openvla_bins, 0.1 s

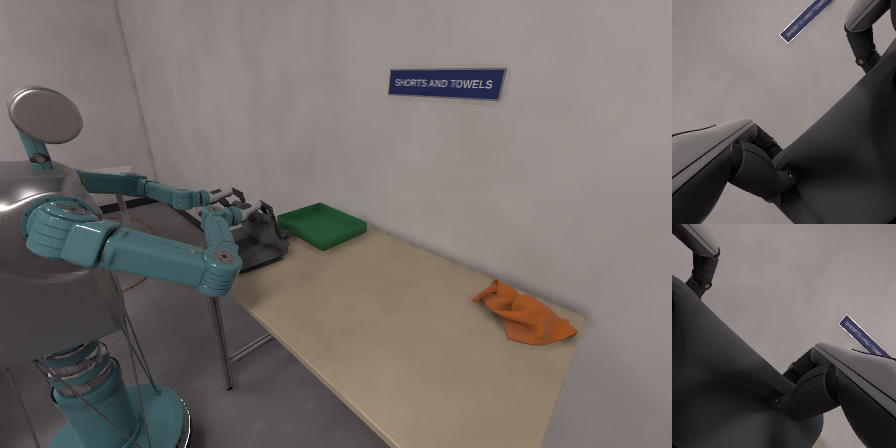R -260 -17 1135, 43 46 77, 51 -83 22, 3, tips 15 38 124, 21 56 126, 3 57 126. L -394 -74 1255, 49 49 72, -57 81 -17, 3, tips 16 -41 122, 18 -60 125, 4 -59 124. Base. Camera 1438, 2 -91 -42

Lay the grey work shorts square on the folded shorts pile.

124 135 126 129 128 127 0 128 128 128 128 128 128 128 128 128 124 134 126 129 129 127 0 128 128 128 128 128 128 128 128 128 128 128 128
